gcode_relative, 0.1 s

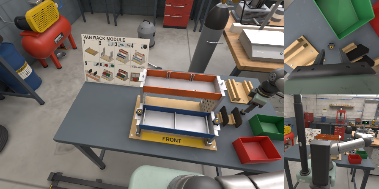R 500 -349 56, 0 0 -100, -87 50 0, 46. Base. Camera 8 161 682, 62 9 -78, 14 -99 0

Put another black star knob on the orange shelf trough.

G91 G1 X0.2 Y-0.9 Z-8.0
